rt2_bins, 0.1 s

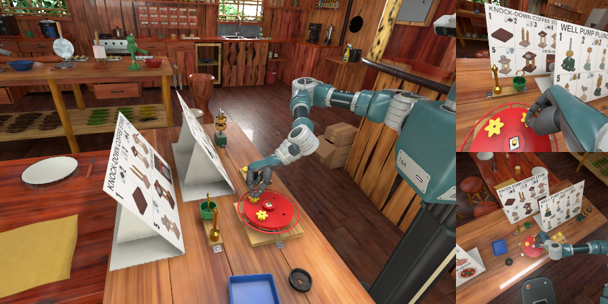R 519 -5 90, 14 40 -91, 96 -28 3, 0, tips 16 40 124, 17 51 125, 7 44 68, -10 42 60, -22 40 54. Base. Camera 587 576 593, 3 -85 -52, -100 -6 4

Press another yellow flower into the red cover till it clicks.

0 128 128 126 128 128 128 255 128 131 126 129 125 127 128 128 126 128 128 127 128 128 128 128 128 128
